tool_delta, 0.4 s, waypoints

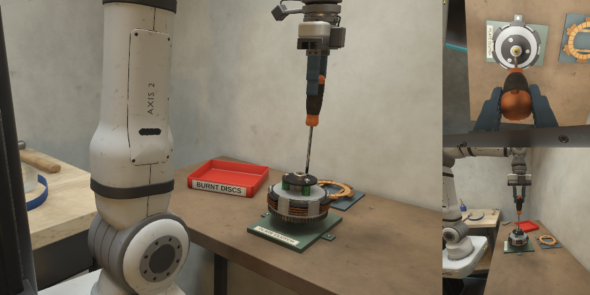R 186 79 744, 1 100 -1, 52 0 86, 31. Camera 384, 0 26 96, 100 -2 0

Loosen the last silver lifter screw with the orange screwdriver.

R510521500501500610469
